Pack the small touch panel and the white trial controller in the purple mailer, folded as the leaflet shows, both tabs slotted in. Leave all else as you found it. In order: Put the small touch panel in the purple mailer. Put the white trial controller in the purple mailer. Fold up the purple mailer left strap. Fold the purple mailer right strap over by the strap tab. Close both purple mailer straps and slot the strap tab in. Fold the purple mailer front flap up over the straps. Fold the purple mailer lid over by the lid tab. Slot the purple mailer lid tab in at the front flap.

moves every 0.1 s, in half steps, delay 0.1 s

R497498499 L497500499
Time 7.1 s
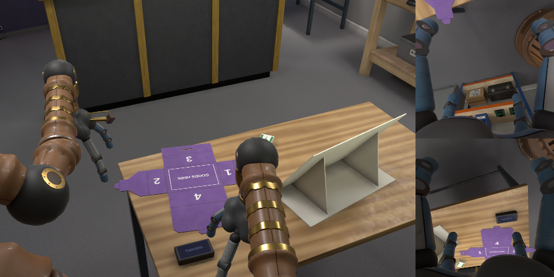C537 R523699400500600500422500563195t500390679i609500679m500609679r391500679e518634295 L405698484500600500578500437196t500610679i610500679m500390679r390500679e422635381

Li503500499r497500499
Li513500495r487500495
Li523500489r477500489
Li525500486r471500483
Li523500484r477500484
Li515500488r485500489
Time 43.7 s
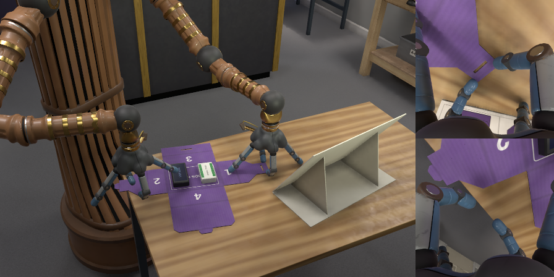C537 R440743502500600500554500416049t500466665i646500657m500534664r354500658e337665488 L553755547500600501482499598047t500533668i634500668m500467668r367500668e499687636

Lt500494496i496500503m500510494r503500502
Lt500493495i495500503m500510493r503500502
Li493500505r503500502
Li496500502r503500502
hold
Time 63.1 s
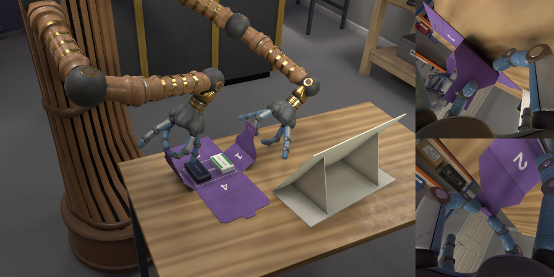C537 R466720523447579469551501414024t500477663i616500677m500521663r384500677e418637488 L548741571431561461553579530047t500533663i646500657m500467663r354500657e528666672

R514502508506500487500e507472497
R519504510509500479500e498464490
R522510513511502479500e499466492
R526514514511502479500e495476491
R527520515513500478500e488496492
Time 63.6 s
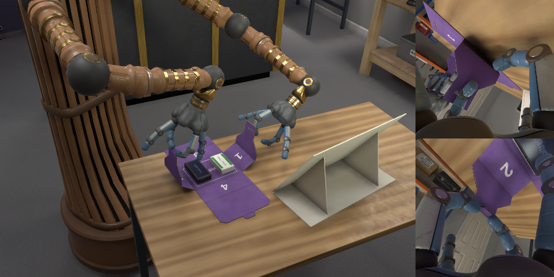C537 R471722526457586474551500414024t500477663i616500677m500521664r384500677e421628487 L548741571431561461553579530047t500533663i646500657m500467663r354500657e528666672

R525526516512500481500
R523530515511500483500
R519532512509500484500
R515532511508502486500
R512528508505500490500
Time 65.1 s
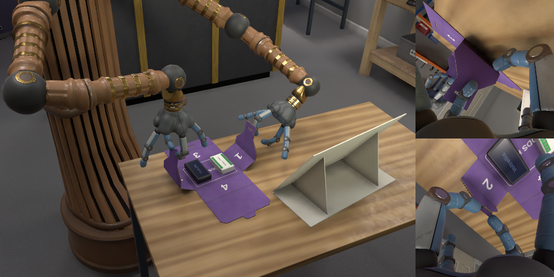C537 R470722525499600499551500414024t500477664i616500677m500521664r384500677e384633474 L547741571431561461553579530047t500533663i646500657m500467663r354500657e528666672

R490484495502500499500t500499500m500501500
R485464493502500495500t500498500m500502500e471482492 L499498503
R477452490504488488500t500497500m500503500e451472489
R469460486503464484500t500495500i510500495m500507500r490500495
R468474482497448482500t500491499i517500491m500511499r480500489
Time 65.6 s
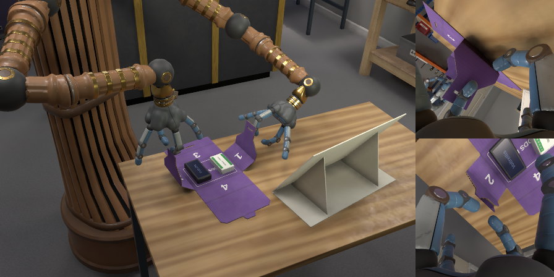C537 R467714523506600502558498418029t500474664i616500677m500523664r384500677e374630471 L548741571431561461553579530047t500533663i646500657m500467663r354500657e528666672

R471490485495442481500t500493499i517500490r480500488
R474500488494440483500i516500489r482500488e439484497
R476502488494438483500t500499500i515500489r488500491e442476499
R475502486494438483500i511500492r491500493
R474504488494440483500i507500494
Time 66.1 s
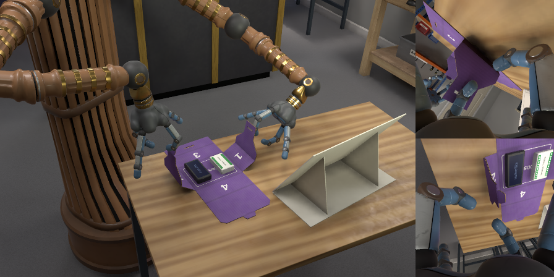C537 R460713519521598505591482463047t500467663i640500662m500533663r358500661e355624470 L548741571431561461553579530047t500533663i646500657m500467663r354500657e528666672

R474504488493440481500i503500497
R476506488495440481500i502500498r499500499e441482507
R476510488495442481500r499500499e445480508
R480514486495442476500i501500499
R484524491498448473500
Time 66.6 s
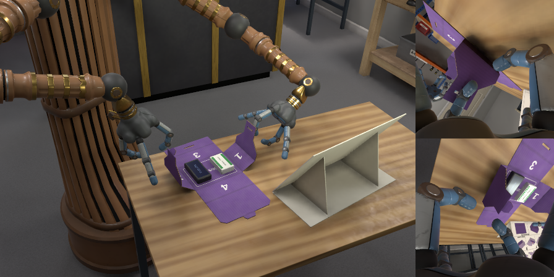C537 R454715515533593515592464518047t500467663i645500658m500533663r355500658e337619472 L547741571431561461553579530047t500533663i646500657m500467663r354500657e528666672

R490538495501460470500e447526518
R494550500507468467500e461530517
R499560503513482467500e460558524
R506568504517494466500e454594537
R507572508520500467500e451620551
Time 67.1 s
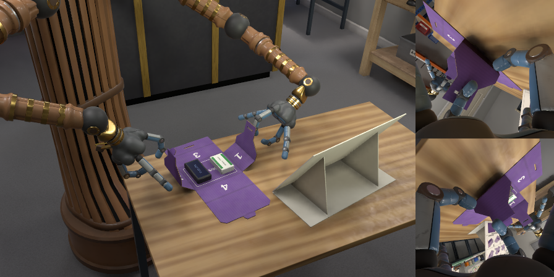C537 R453728515552579532568439540047t500467663i646500657m500533663r354500658e323626478 L548741571431561461553579530047t500533663i646500657m500467663r354500657e528666672

R507568508518502470500
R508560510515502473500e466626568
R507534508509500484500e486574542
R501510504502500495500e500522511
Re504502499
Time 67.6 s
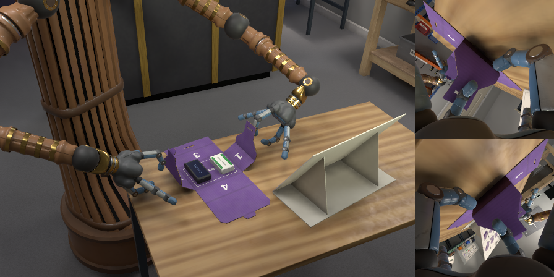C537 R456741516568560541552420531047t500467663i646500657m500533663r354500658e313656493 L547740571431561461553579530047t500533663i646500657m500467663r354500657e528666671

hold
R501498504 L496498501
R507500506501502497500 L485502495498498501500
R513500512502502495500 L474508488498496501500
R519500516502502493500 L466512483
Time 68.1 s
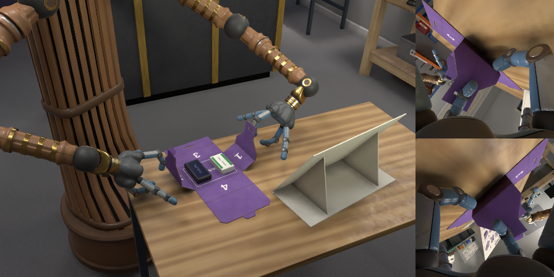C537 R457742517569559541551420530047t500467663i646500657m500533663r354500658e313657493 L546741570431560460552580530047t500533663i646500657m500467663r354500657e528667672

R524500519502500493500e517524504 L460512479
R527502520504500494500e522524502 L456508474
R529502519 L453506473
R530500523503500497500 L450504474
R533500524500500496500 L450500474e492510497
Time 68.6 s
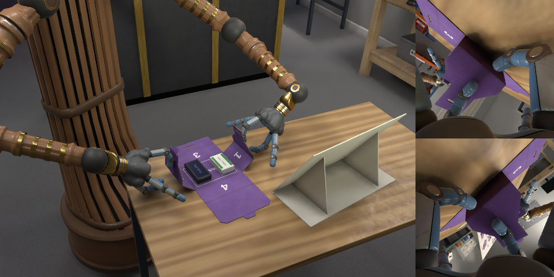C537 R464742522572555542547416528047t500467663i646500657m500533663r354500658e316663495 L534744563431560460552580530047t500533663i646500657m500467662r354500657e525671673

R533500524 L449488472m500500501e497504499
R534498523 L449478472e498504501
R535494525 L460476479501500497500e501500502
R537488524499500503500m499500501 L474480488504500494500e507490502
R536480523496500506500 L483488494511500483500m500499501
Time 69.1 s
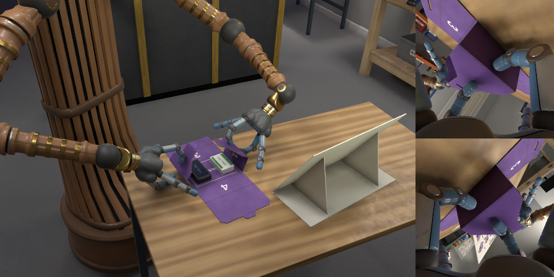C537 R474742528573554543546416527046t500467663i646500657m500533662r354500658e325664491 L522740556432562460554578531047t500534663i646500657m500467663r354500657e524673675

R532474522493500511500 L487496494515500473500
R522482518492500514500 L487502494517500470500
R512494510490500514500 L490506495515500473500
R505500509488500519500t500501500 L488508496512500476500
R505502507487502522500 L488510496512500481500
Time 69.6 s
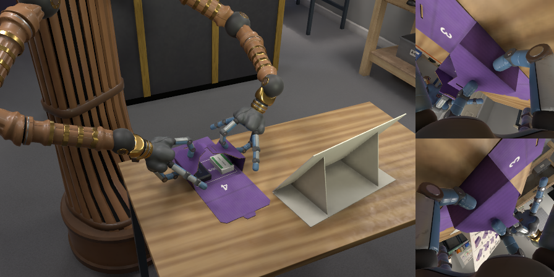C537 R480739531566565539556424533047t500467663i646500657m499533663r354500658e342649479 L520742554449581470570559541047t500533663i646500657m500467663r354500657e529666675

R507504506485502523500m501500500 L489512498511500483500m499499500e510478477
R507506506487500522500 L493512498508500486500m500499500e508482482
R504506505488500519500 L496508500e502492489
R504506505489500517500
R504506505490500514500
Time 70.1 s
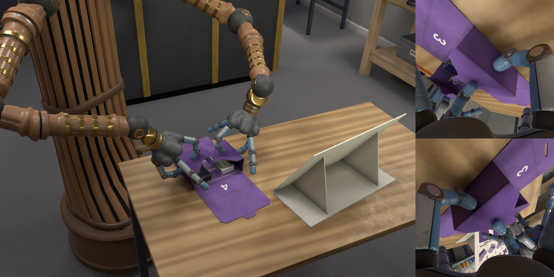C537 R481741532552580530569440540046t500467663i646500657m500533663r354500658e352648477 L518745553459588476576548544047t500533663i646500657m500466663r354500657e531661672

R504508505493500511500 L499498503
R501512504496500506500
R501516504497500503500
R499512503497500503500
R499506503497500503500 L498498501501500497500m500501500
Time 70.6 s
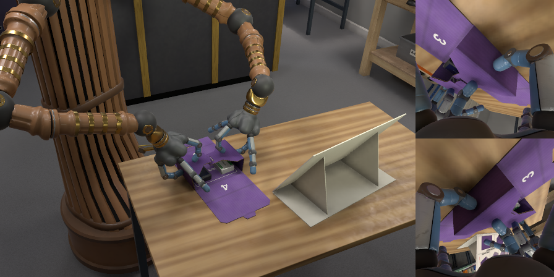C537 R482744532546585527573447543045t500467663i646500657m500532662r354500658e359648476 L518744553459588476576548544048t500533663i646500657m500466663r354500657e531661672

R501500504498500505500
R501498504498500505500
R501498504498500505500
R502500506496500506500m499501501 L496498501501500497500
R504500505496500506500
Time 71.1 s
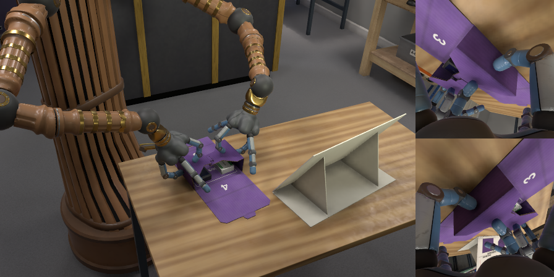C537 R482744532542587525575451544045t500467663i646500657m501532662r354500658e362647476 L518744553460589476576546545047t500533663i646500657m500467663r354500657e531660671

R504498505496500506500
R504498505 L498496501
R504498505498500505500 L496496501501500497500
R504498505496500506500
R507496506495500504500 L496498501
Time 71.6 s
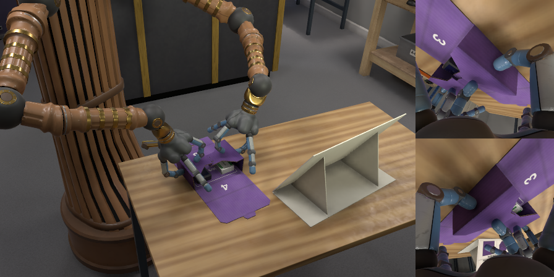C537 R483744533538590522578456545046t500467663i646500657m500533662r354500658e367646475 L518744553462590477577544545048t500534663i646500657m500467663r354500657e532660671

R507496508497500503500t500501499 L496496501
R505496507498500505500m500501501e529488498 L496496500501500497500t500498499
R504496505m500500501
R505496507497500503500
R504496505t500503498 L498496501
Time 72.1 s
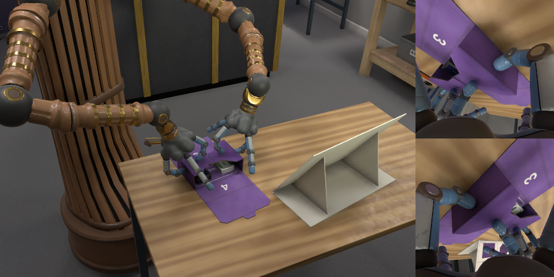C537 R484743534535592520579460546049t500465664i646500657m500533663r354500658e372644475 L517744553463590478578543546048t500534663i646500657m500467663r354500657e532659670

R504496505499500503500t500504498i499500501m500497499r501500501 Lt500497498
Rt500507496i497500503m500493496r506500505 L496496500
Rt500510495i494500505m500489494r507500506
Rt500509495i492500506m500492495r508500506 Lt500495498
Rt500507496i492500506m500497498r508500506
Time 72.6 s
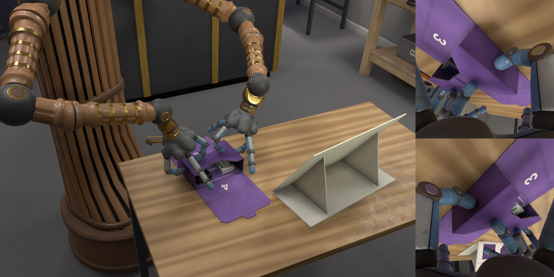C537 R485743534533593519580462546040t500466663i642500661m500526659r359500662e374643475 L517744553463590478578543546050t500536664i646500657m500467663r354500657e532659670

Rt500500501i505500496m500509505r494500494 L496498500500500500500t500494498
Rt500501500i508500494m500511506r491500493
R500496504505500492500 L496498501496500506500t500494498
R495492504514498475500t500503498m500503501 L497494503490500514500t500494499
R491492505515502473500t500505497m500499499 L496494500489504517500
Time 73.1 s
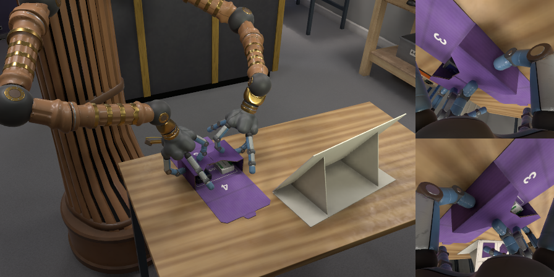C537 R485743534537591521578458546051t500464665i645500658m500534664r354500657e372644475 L518743553461589477577546545048t500535664i646500657m500467663r354500657e532659671

R488494509509508484500 L493494494495510510500
R490496512502514495500t500506496 L493498488499516503500t500495499
R491498516502520499500t500506496 L494500483498520501500
R488498519502524499500t500507496 L495498481498524501500e500486442
R487498522499526498500t500507497 L492498478501526502500
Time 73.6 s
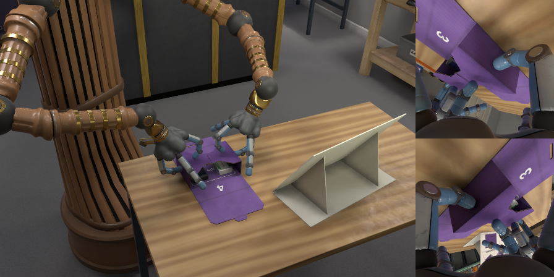C537 R482742535547585521579448534049t500465663i646500658m500533663r354500658e357653478 L517743551453586480579551534047t500534666i646500657m500467663r354500657e530661667

R485498523499530498500 L488498475500528500500
R486498525499532498500t500507498 L486500473498532501500
R488498526499532498500 L486500473500534500500
R488498526499532498500 L485500471501532502500
R490496525501534497500 L482500470499532503500
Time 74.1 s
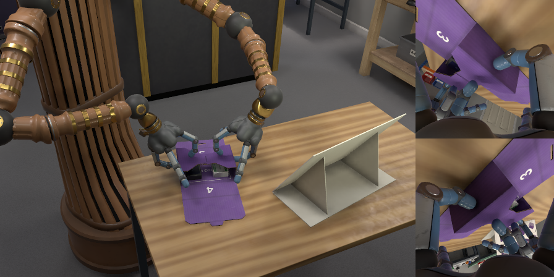C537 R477742540552585506585448511047t500466664i646500658m500533663r354500658e349670488 L516743544449586494585551510048t500534666i646500657m500467663r354500657e529657650

R492496524500534500500t500507498e500558545 L479500474498534501500
R494496524500532500500 L477498474500532500500
R498498522499530498500 L477498474500530500500t500496499
R499498520499528498500 L476500477501528502500
R498498518499526498500 L478500481501526502500
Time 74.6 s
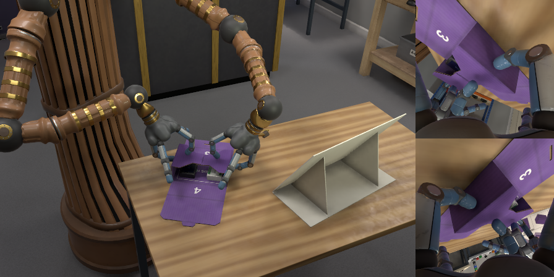C537 R474742545551585492584448485047t500466665i646500658m500533663r354500658e347685501 L513743537449586509585551485048t500535666i646500657m500467663r354500657e522653630

R501498515499522498500 L479500484500522500500e469488441
R502498512497518499500 L481500490500518500500e473488452
R494488513498512501500t500503503m500505505 L493492492498514501500t500498503m500495505
R480470514501506502500t500501504 L512476491497506499500t500500504
R469452508501498508500t500498504 L528454494497498493500t500500502
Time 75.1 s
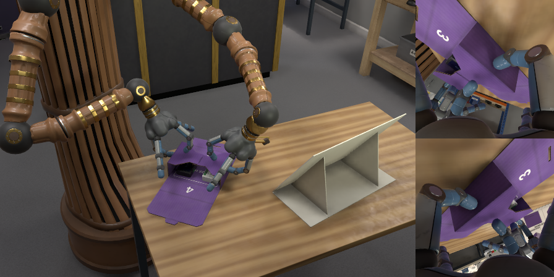C537 R472740548549586484581449472046t500469666i646500658m500535665r354500658e349693509 L511742534452586517581551471049t500533668i646500657m500465665r354500657e516650618

R471438498504486518500t500495501 L531434503496490484500t500503500
R480436486504476522500t500494500 L528432517494482479500t500504499e559462565
R489456466501458519500 L528454545497464482500t500503498e563478600
R497480448499442515500t500499499 L525476567500446489500e559496621
R503490439499436513500t500500499 L523488577500438494500t500501500
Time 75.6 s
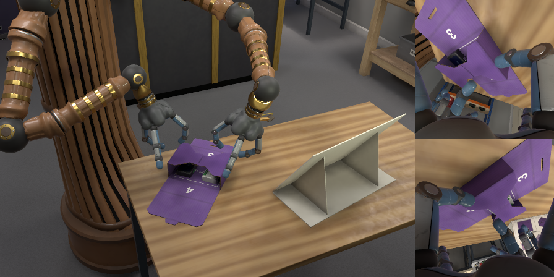C537 R466728543538592495592462492055t500463668i646500657m500538668r354500658e351684499 L520728538463593506592537489055t500537668i646500657m500462668r354500657e528642632

R508492441498434511500 L521492578500436494500t500503503m500497504
R515492449496434512500t500499501 L511496581499436496500t500502503
R524492461493436515500t500499501 L500498584497438499500e515516629
R537490473487438518500 L479502587496440501500t500500501
R545490483484440519500 L460504588493440505500
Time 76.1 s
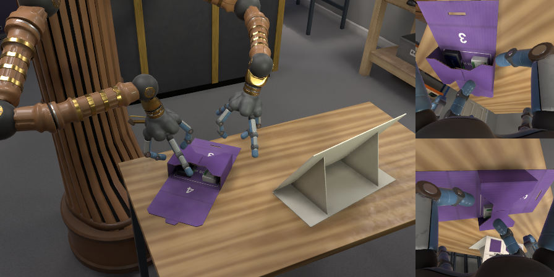C537 R470726530523597510583475550056t500462668i646500657m500538668r354500658e357659481 L523727559472595484584532543061t500539671i646500657m500459672r354500657e538645670

R551490494479442519500 L443508588493444509500
R554490501475442520500 L436508586491446510500t500501501e461548630
R557492509472444521500 L435508582491448510500e449548626
R555494522468452523500 L438510579491450510500t500501501e438554618
R546502542465468522500e650480552 L447522558493460509500e437554588
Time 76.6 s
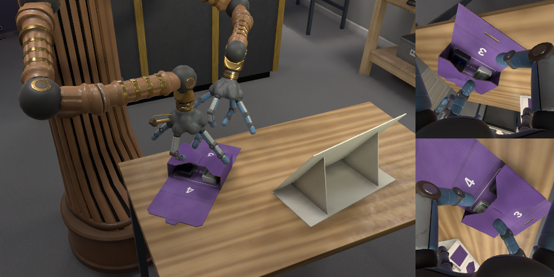C537 R484724529501600495546504589056t500462668i646500657m500538668r354500658e391640477 L508729581479591463549542576062t500540672i646500657m500459672r354500657e529657708

R535510559462484519500 L457536540492470507500e440552561
R528514564461492515500 L468544523494480507500e449546541
R524514564462496512500 L481552505495490504500
R518512553469500509500 L491546493
R506506528484500504500 L495524493
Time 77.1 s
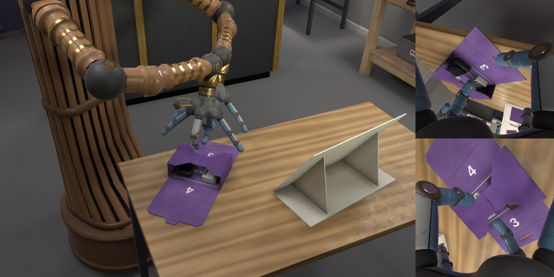C537 R493727544487592462531540587056t500462668i646500657m500538668r354500658e429636495 L500740588484587453529550582062t500541672i646500657m500459672r354500657e514670725

hold
R495498498 L496498500
hold
hold
hold
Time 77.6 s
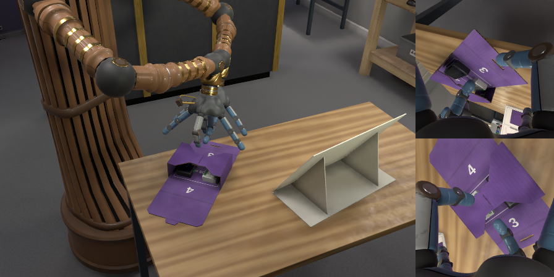C537 R494727545486590459530543585056t500462668i646500657m500538668r354500658e435637500 L499742588484587453529549582062t500541672i646500657m500459672r354500657e513672724

R497500499
hold
hold
hold
hold
R497520499498500501500 L497506499494500502500
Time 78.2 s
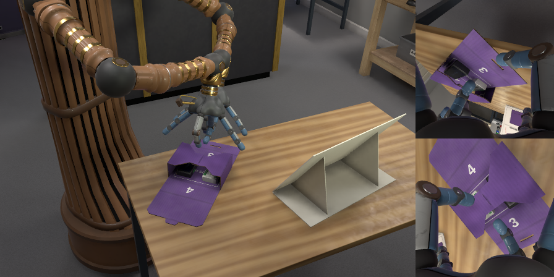C537 R494728545486590459530543585056t500462668i646500657m500538668r354500658e435637500 L500742588484587453529549582062t500541672i646500657m500459672r354500657e513672724

R496542500 L497512499491502504500
R496554501496502501500 L499518498489502504500
R496558500496502501500 L499520496489500504500
R493552494496500501500e506522515 L499520498489500504500
R490540485498500501500 L499514498490500502500
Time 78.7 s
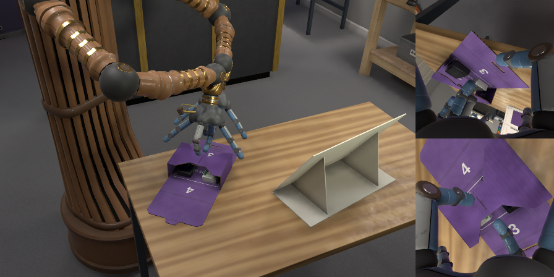C537 R493739545484589457530546583056t500462668i646500657m500538668r354500658e436643504 L500746587480583447528556578062t500541672i646500657m500459672r354500657e509674727

R488520475 L497506499494500500500
R486504469500500500500
R488486475
R493472488
R497466497
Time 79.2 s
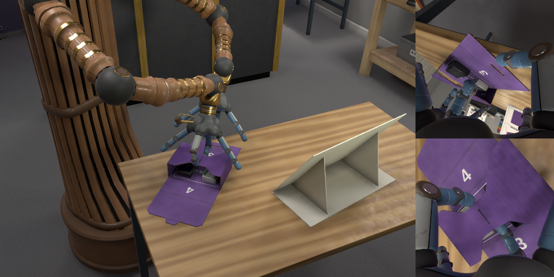C537 R491743539483588456530547583056t500462668i646500657m500538668r354500658e434644501 L500748587479580443528560575062t500541672i646500657m500459672r354500657e507676729

R497468499m500499500
R498478501 L495500491
Rm500496499 L491500482
L489500476
Rm500495498 L488498475
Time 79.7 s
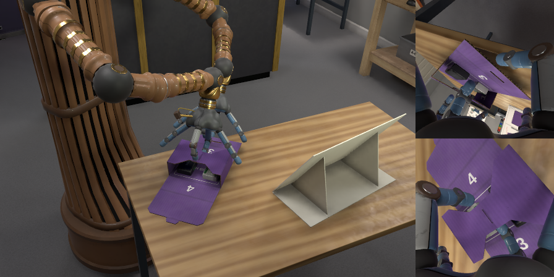C537 R491738539483588456530547583059t500462668i646500657m500541670r354500658e433641500 L499748585479580443528561575062t500541672i646500657m500459672r354500657e507677728

L487498477
R497500499m500495497 L490498480
R497512499504500499500 L494498489
R498526501506500498500m500495497e493510498
R501526515511500496500e494514500 L497498499
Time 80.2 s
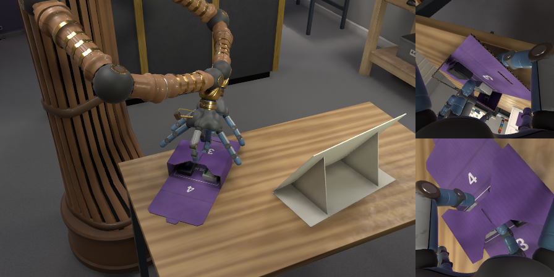C537 R491739539483588456530547583056t500462668i646500657m500538668r354500658e433642500 L497748580479580443528560575062t500541672i646500657m500459672r354500657e508679723

R506514528515500494500t500498503m500501503
R503478520521500492500t500494509m500509511
R498444505527500488500t500494509m500510511e449476451
R484436485536500487500m500508508e419464428 L496498500500500500500
R469446473544500486500e387480421 L496498500
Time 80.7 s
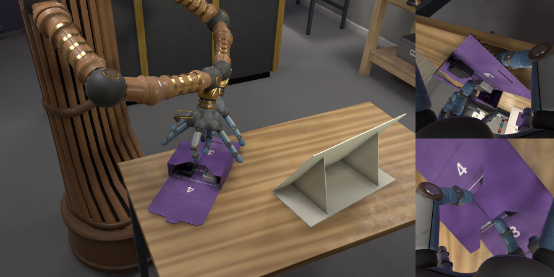C537 R492737543489595471533531589066t500457676i646500657m500543676r354500658e426642495 L497748579479580443528561575062t500541672i646500657m500459672r354500657e508679723

R457472465549500483500e361488422
R447500462553500482500t500498501e351476428
R443516462555500481500e351472441 Lt500499499
R445518461555502481500e352496460
R445520463555502481500e345538481
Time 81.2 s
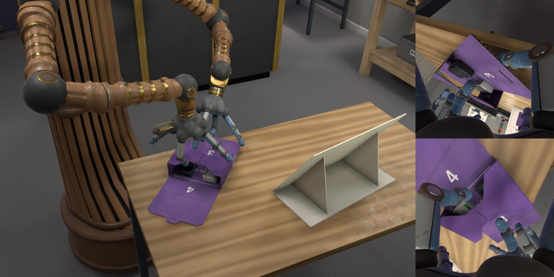C537 R482733536505599515533485593072t500454679i646500657m500546679r354500658e391635476 L497748579479579443527561575063t500541672i646500657m500459672r354500657e508679723

R443522464555502481500
R449526466551502481500
R464530477536500487500
R481534490519500493500
R493536498
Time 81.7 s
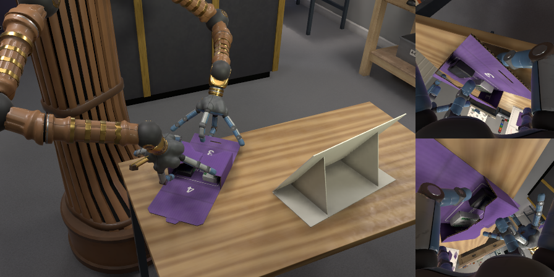C537 R469739529520581555528441576072t500454679i646500657m500546679r354500658e356651478 L496748579479580443528561575062t500541672i646500657m500459672r354500657e508679723

R498532501e507516506
R498516501500500500500e511504500
Re508500499
Rm500496500 Lt500498500
R499502503m500494499
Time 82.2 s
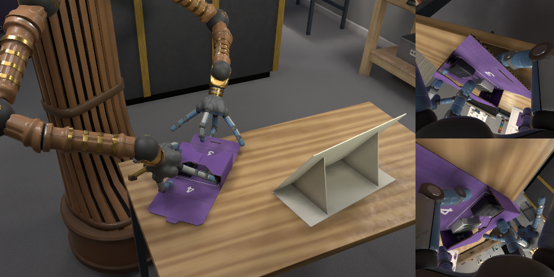C537 R469744529521578559527438573076t500454679i646500657m500550679r354500658e355656480 L497748579479579443527561575063t500541672i646500657m500459672r354500657e508679723

L498496501t500497499m500502499
Rm500493499 L500490500502498499500t500495498i497500503m500506498r503500503
Rm500492499 L499486498504498499500t500491496i493500506m500512496r505500505
Rm499492499 L499482496506498498500t500485493i492500506m500520491r508500506
Rm499491499 L496478495506498498500t500486493i492500506r508500506
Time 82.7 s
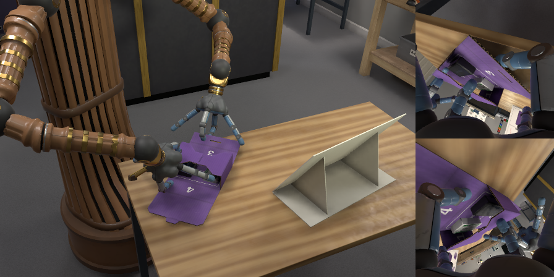C537 R469744529522578559527437573075t500454679i646500657m500549679r354500658e355656480 L497746579480581444527559576050t500537671i642500661m500467669r357500660e509679722

L495476493506500498500t500505501i499500500m500493501r503500502
Rm499491498 L495474491507500497500t500504498i508500494m500492499r492500493
Rm499490498 L495470487507500497500t500504494r491500493
L493466481506500498500t500498497m500508496r493500495
Rm499490498 L490466478506500498500t500495498i498500501m500516494r501500501
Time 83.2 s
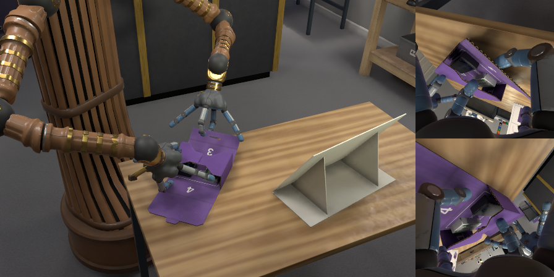C537 R469744529522578559527437573074t500454679i646500657m500548679r354500658e355656480 L496740576482584449528554580048t500536666i645500658m500469664r355500658e513677717

Rm499489498 L489466476506500498500t500490498i494500505m500521490r507500506
L489468472506500498500t500484492i492500506m500522485r509500508
L488472468506500498500t500488493i492500506m500513491r509500507
Rm499489497 L486476463506500498500t500492495i492500506r507500505
Rm499488497 L484480459t500502503i508500494m500484512r490500491
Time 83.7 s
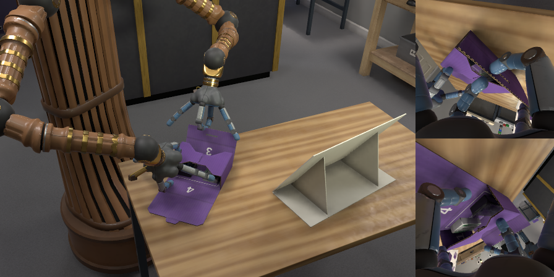C537 R469744529522578559527437573074t500454679i646500657m500548679r354500658e355656480 L493732569484587454529549582010t500525662i637500665m500495650r365500667e518675706

L482482453504500499500t500496502
Rm499487497 L481486449506500498500
L481494449506500498500t500493499
Rm499487497 L482502453507500497500e512492429
L484510459509500496500t500496498e511486427
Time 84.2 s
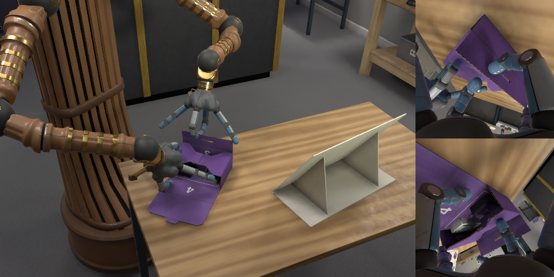C537 R469744529522578559527437573073t500454679i646500657m500547679r354500658e355656480 L489729556485590459529544585024t500522664i645500658m500479662r354500658e522675688

L484514463511500496500t500497498
Rm498492498 L484520470511500496500t500497498
Rm498493499 L486522475511500496500
Rm497494499 L491524482511500494500
Rm497495500 L492524486511500494500
